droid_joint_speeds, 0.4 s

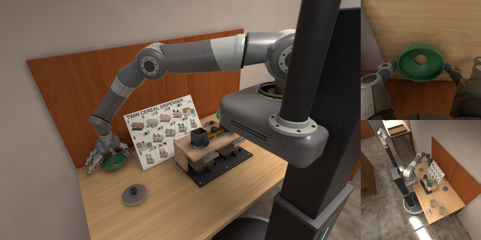R joints -43 85 -4 50 -18 43 -52, 646 452 42, 21 -1 -98, 2 100 0, 118, tips 0 -72 175, 30 124 157, 0 70 178, -30 125 157. Torso joints 921. Base. Camera -226 524 678, 76 -44 -48, -54 -84 -8

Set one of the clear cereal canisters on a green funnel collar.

[0.00, 0.00, 0.00, 0.00, 0.00, 0.00, 0.00, 0.32, 0.000, 0.009, 0.000, 0.000, 0.000, 0.000, 0.000, -0.015, 0.000, 0.000, 0.000, 0.000, 0.000, 0.000, 0.000, 0.000]
